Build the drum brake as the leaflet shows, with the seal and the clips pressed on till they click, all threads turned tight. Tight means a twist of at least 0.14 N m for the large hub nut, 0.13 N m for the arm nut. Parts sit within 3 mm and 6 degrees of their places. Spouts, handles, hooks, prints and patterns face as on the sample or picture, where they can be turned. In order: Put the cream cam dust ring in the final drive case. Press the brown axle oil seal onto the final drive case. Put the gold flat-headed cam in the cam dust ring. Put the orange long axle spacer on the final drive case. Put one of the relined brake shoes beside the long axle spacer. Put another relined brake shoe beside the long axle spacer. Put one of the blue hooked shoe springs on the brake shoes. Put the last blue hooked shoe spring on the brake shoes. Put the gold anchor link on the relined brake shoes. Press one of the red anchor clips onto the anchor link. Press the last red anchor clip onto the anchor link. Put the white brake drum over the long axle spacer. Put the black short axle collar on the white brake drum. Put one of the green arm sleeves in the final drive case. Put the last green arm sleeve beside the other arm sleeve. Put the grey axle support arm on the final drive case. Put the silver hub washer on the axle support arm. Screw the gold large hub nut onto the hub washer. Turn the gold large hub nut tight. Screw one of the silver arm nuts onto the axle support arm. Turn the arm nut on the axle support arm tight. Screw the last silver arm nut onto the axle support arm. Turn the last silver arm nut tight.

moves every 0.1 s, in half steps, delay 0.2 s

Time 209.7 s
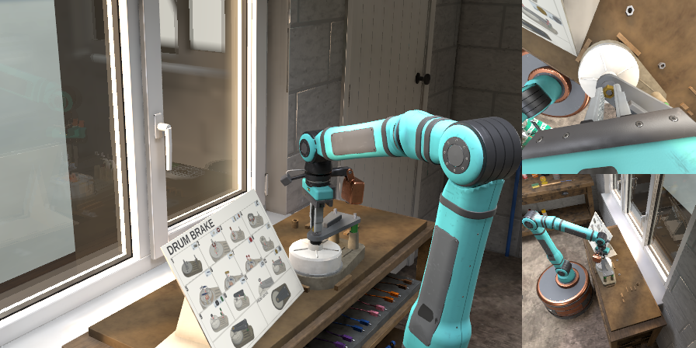C518 R541674667500600501493499600018

R501498498500612500500
R501498497500576500500
R501498497500542500500
R502498499500520500500
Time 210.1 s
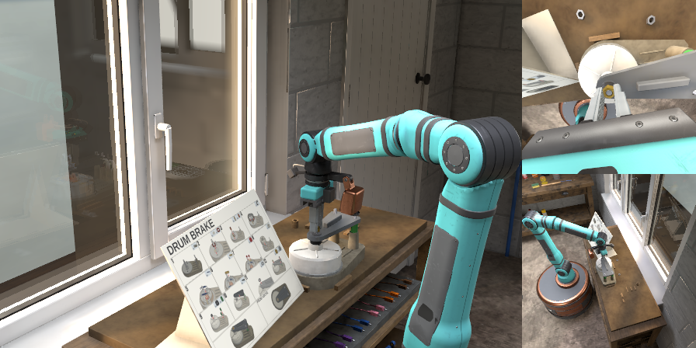C518 R541674667500600500560499580018

hold
hold
hold
hold
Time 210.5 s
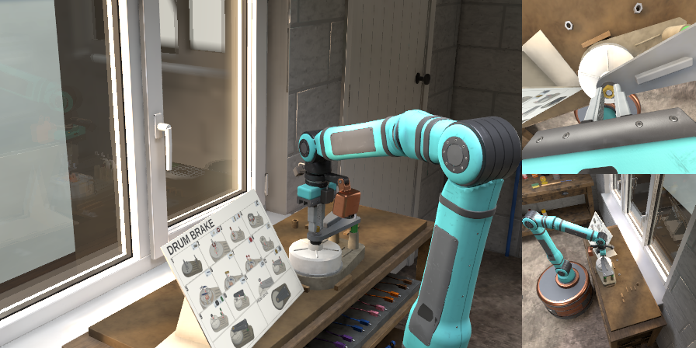C518 R541674667500600500570500571018

R500498497500470500510
R500498497500438500507
R500498497500400500500
R502498499500376500500
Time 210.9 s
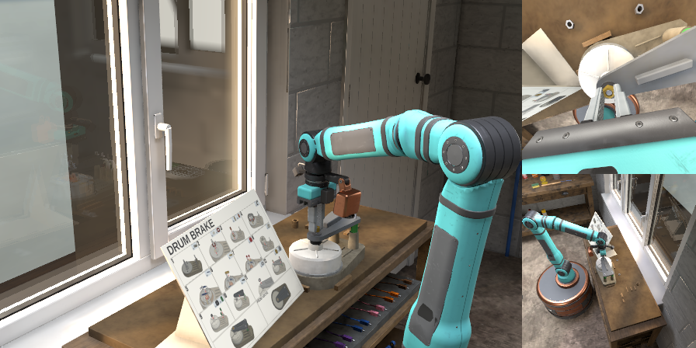C518 R541674667500600500556500583025

R502498499500360500500
R501498497500352500500
R502498498500348500500
R502498498500348500500
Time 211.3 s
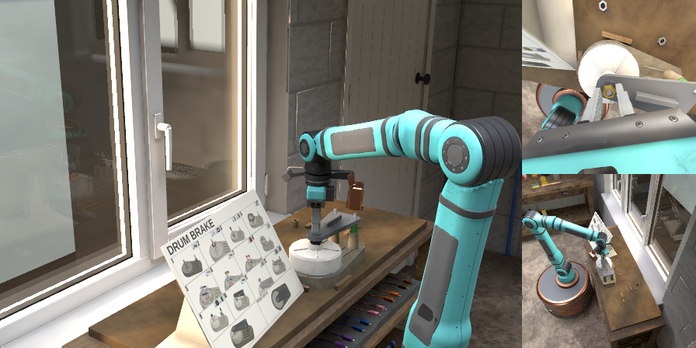C518 R541674667500600500494500600025

R501498498502348501500
R501498498502348501500
R501498498502348501500
R503498497500348500500
